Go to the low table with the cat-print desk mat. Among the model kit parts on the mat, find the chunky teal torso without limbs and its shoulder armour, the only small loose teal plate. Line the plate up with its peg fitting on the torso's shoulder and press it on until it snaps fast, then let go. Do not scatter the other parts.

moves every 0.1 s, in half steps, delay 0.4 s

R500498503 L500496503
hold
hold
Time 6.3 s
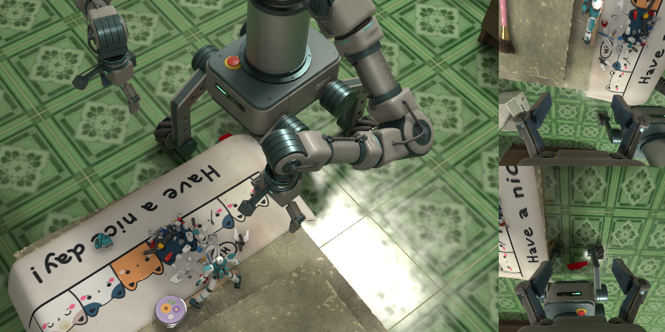C556 R433841530501600501432500573096e412814601 L523829446501600500432500574096e589804480

R500496500
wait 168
B500500502
B501500512
B502500528
R502498501 B503500544
B504500556
B504500560
B503501557
B503501546
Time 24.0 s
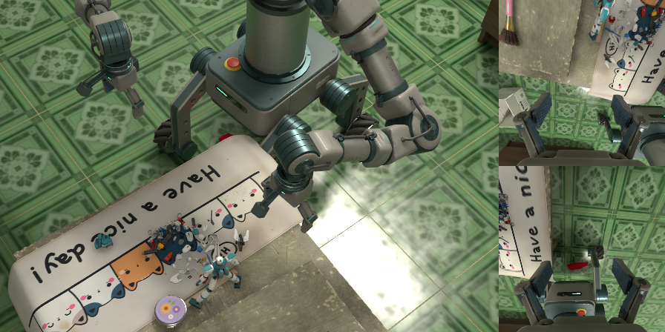C556 R437841524501600501428500569096e411814596 L531829445501600500428501569096e593804482

B502500531
L499496502
hold
hold
hold
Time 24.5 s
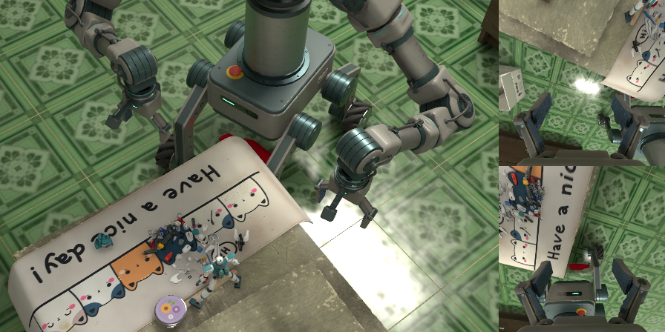C556 R451841506500600501416500554096e412814571 L559829447500600500416500554096e613804497

hold
hold
hold
hold
L497498503500502500460
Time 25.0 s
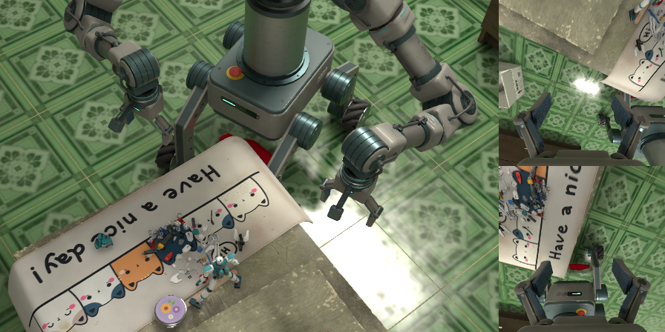C556 R452841506501600501415500553096e412814569 L560829448501600500415500553096e615804499

L482504506501506496460e498488480
L463510510504512493460e495474459
L436522517506522487460e479470435
L414532522509530484460e449480421
L406536525511534481471e424496420
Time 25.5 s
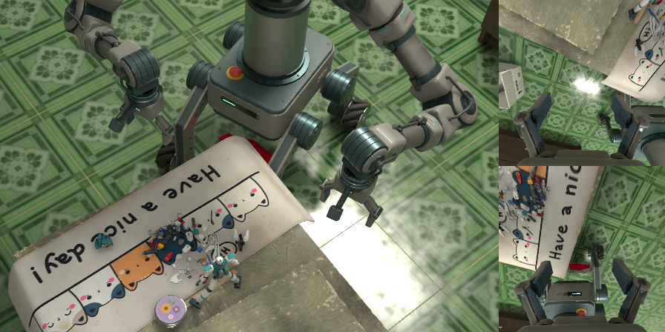C556 R452841506501600501415500553096e412814569 L560829448501600500416501554092e615804499

L403536525511536481500e406506429
L401538524510536482500e395508435
L400536523510536482500e387500439
L401536524508536481500e382494445
L401534524508536481500e374492457
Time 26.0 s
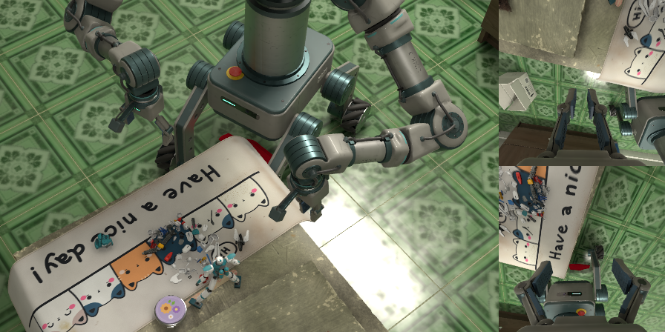C556 R452841506500600501415500553096e412814569 L540838453518598506432508573019e605799482

L401536524511536481500e368496470
L400536526511536481500e364490482
L400536526510536482500e360480489
L403536523509534484500e357470500
L411542522509532484500e357468515
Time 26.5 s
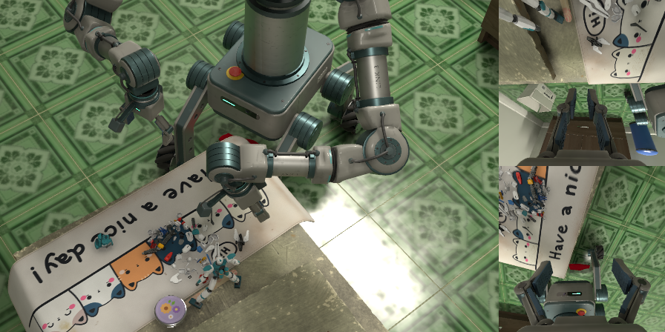C556 R452841506500600501415500553096e412814569 L513850459539592506462510592019e574799466

L421546520507530485500e364472532
L442556514505522491500e393490543
L465562507503512497500e429514547
L485552506e461522537
L498536506500502503500e482520524
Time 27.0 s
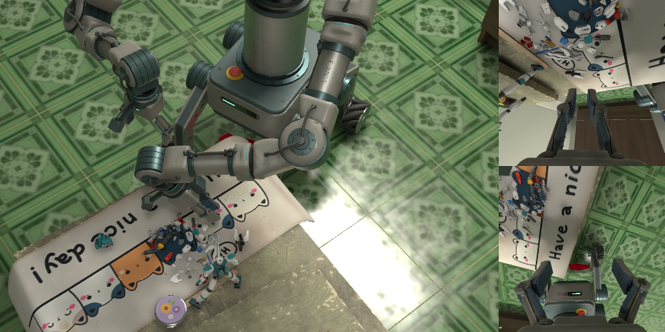C556 R452841506501600501415500553096e412814569 L487862464557582500495504600019e535793465

L503518503
L503504503499500502500
hold
hold
hold
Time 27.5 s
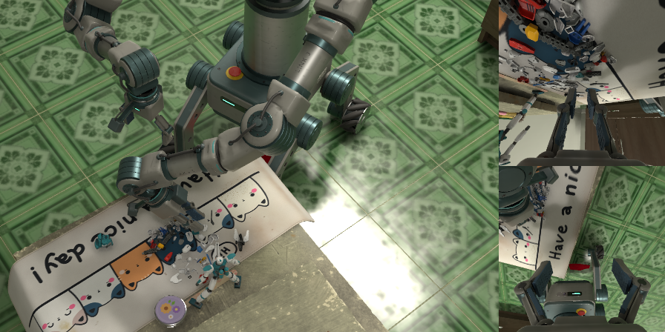C556 R451841506501600501415500553096e412814569 L480876466560580497503501600019e518794475

hold
L504494501
hold
hold
hold
L502498501
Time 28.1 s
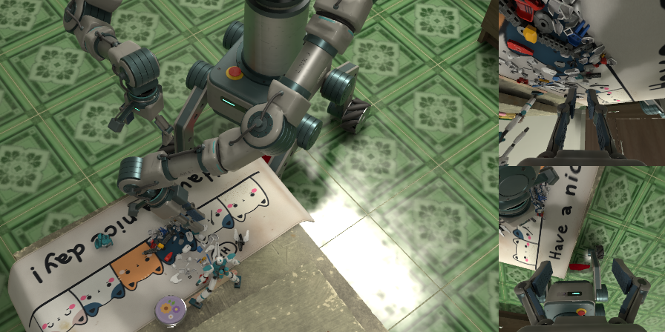C556 R452841506501600501415500553096e412814569 L480876466560580496503502600019e518794475

L501502498
L501510496500498500500
L501514496
L501514496498498499500
L501514498
L502510501500500500500
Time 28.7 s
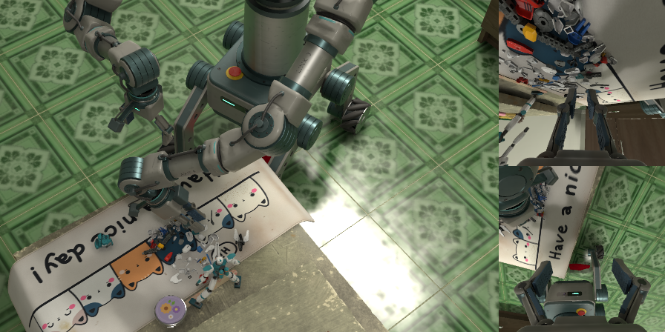C556 R452841506501600501415500553096e412814569 L480876466560580497503502600019e518795475

L502504501500498500500
L500500500497488500500
L502498501496476502500
L502496501496474502500
L502496501496478499500
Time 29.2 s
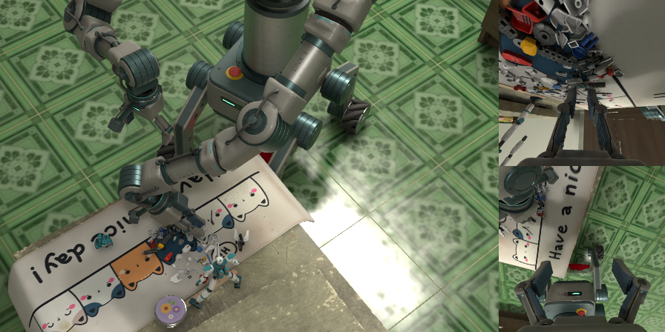C556 R451841506501600501415500553096e412814569 L480881465561579498501502600019e515797478

L502496501498488499500
L503496503500496500500
hold
hold
L500498503
